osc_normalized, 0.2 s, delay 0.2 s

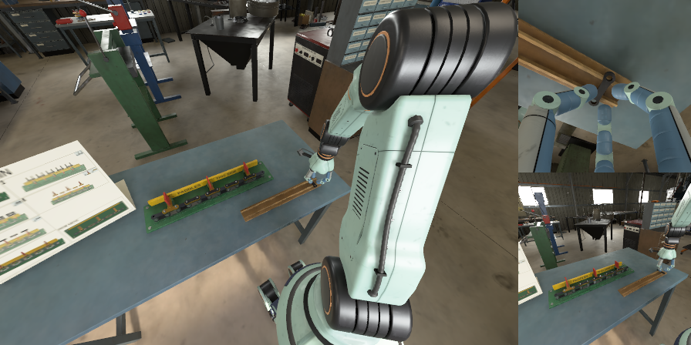R 313 -241 38, 0 0 -100, -1 -100 0, 21, tips 0 -19 146, 16 9 147, -16 9 147. Base. Head -28 52. Camera 40 175 643, 54 -29 -79, -47 -88 0

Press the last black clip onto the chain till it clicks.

[0.000, 0.000, -0.005, 0.000, 0.000, 0.000, 0.70, 0.000, 0.000, 0.000, 0.000, 0.000, 0.000, 0.000, 0.000, 0.000, 0.000, 0.000, 0.000, 0.000, 0.000]
